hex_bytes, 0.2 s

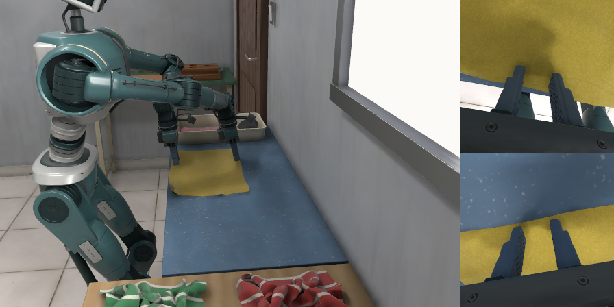R 12 606 1521, 20 98 2, 10 0 -100, 30. L -204 606 1486, 14 99 1, 9 -1 -100, 30. Base. Camera 1428, -1 37 93, 100 2 0

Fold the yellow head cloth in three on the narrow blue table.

7E4815879800800800B937E981788980A80A7F8BB0800800800
